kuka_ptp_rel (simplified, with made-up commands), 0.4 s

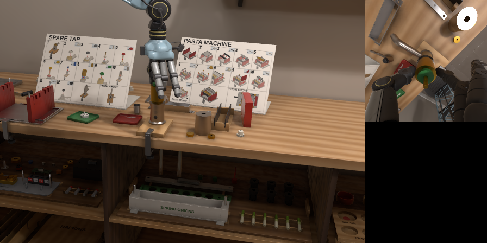R joints 3 51 -51 89 43 61 78, 666 -423 157, 0 -1 -100, -80 -60 1, 43, tips 0 -36 176, 30 112 168, 0 31 178, -30 111 168. Torso joints 557. Camera -794 -851 600, 91 21 -35, 23 -97 3

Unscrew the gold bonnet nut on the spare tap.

PTP_REL {A1 4.42, A2 -3.50, A3 8.05, A4 0.15, A5 -6.87, A6 -3.32, A7 -35.92}
GRIP(28.4)
SET_index({index_x 0.0, index_y -8.4, index_z 4.0})
SET_ring({ring_x 0.0, ring_y -9.5, ring_z 6.3})
